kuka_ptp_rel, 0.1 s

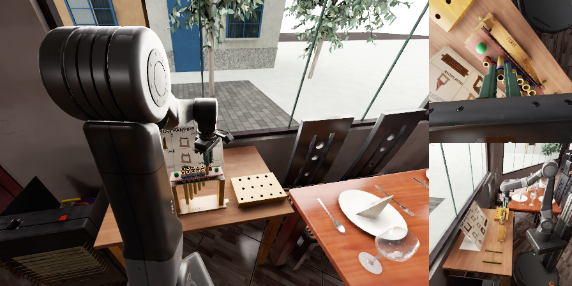R joints 34 19 93 0 68 -66, 360 -284 305, 0 0 -100, -52 86 0, 11. Torso joints 428. Base. Camera -94 -46 766, 70 -41 -59, -51 -86 0

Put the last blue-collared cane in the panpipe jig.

PTP_REL {A1 -0.04, A2 0.39, A3 0.49, A4 0.00, A5 -0.89, A6 0.04}
GRIP(7.3)
